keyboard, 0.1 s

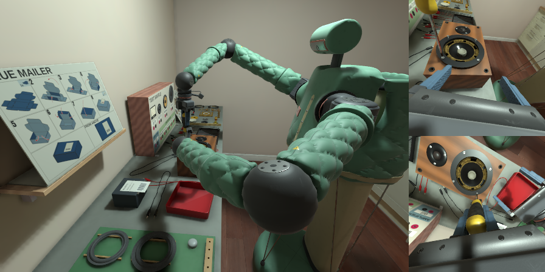R -95 335 953, -1 100 0, 54 0 -84, 29. L -22 459 861, 29 53 80, 94 0 -35, 110. Base. Camera 1443, 0 40 92, 100 -1 0

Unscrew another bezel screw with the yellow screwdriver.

R> f1 s1 e12 x10
